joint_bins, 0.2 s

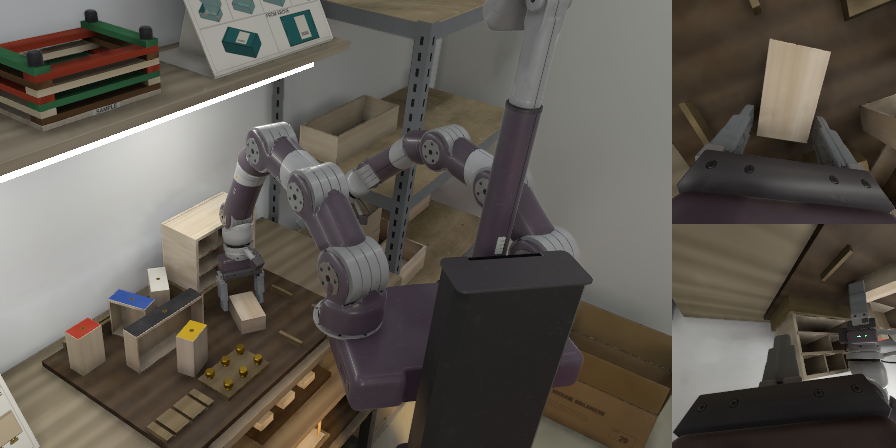R joints -24 54 18 61 -110 -38 73, 569 178 169, 17 71 -69, -97 23 0, 0. L joints 23 51 19 85 -3 36 -8, 419 348 43, -18 -5 -98, -22 98 -1, 78. Torso joints 769. Base. Camera -866 490 1042, 83 -23 -51, -22 -97 8

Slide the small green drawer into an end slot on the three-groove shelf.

128 128 128 128 128 128 128 1 128 127 129 129 129 126 127 104 128 128 128 128
